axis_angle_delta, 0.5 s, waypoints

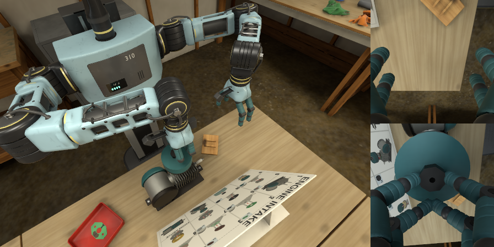R 449 23 231, 0 0 -100, -99 12 0, 23, tips 18 -19 130, 19 20 130, -19 5 126, -19 -5 126. L 411 267 215, 0 0 -100, -100 0 0, 100, tips 19 58 131, 19 -58 131, -19 -58 131, -19 58 131. Base. Camera 706 -87 723, -54 28 -79, 54 84 -7

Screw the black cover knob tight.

right position: 1.5 -1.5 0.0; rotation: 0.00 0.00 -1.00 73.5; gripper: 0.8; thumb: 0.1 2.4 -1.0; index: 0.0 -3.6 -2.0; middle: 0.0 -2.1 -1.3; ring: 0.0 2.1 -1.3
left position: 0.0 0.0 0.0; rotation: 0.96 -0.27 -0.03 0.1; gripper: 10.0; thumb: 0.0 0.1 0.0; index: 0.0 -0.1 0.0; middle: 0.0 0.0 0.0; ring: 0.0 0.1 0.0
